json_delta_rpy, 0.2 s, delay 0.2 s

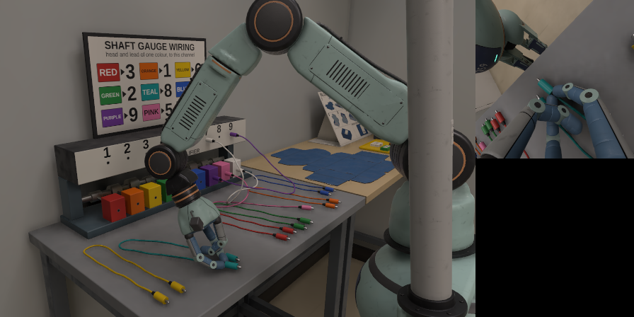R 300 217 863, -48 -17 -86, 82 28 -50, 14, tips 0 28 100, 9 0 142, -8 0 142. Base. Camera -174 737 1295, 62 -74 -27, -77 -64 1

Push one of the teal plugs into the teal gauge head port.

{"arm": {"grip": 0.00, "thumb": {"thumb_x": 0.0, "thumb_y": 0.2, "thumb_z": 1.0}, "index": {"index_x": 0.4, "index_y": 0.6, "index_z": 0.9}}}
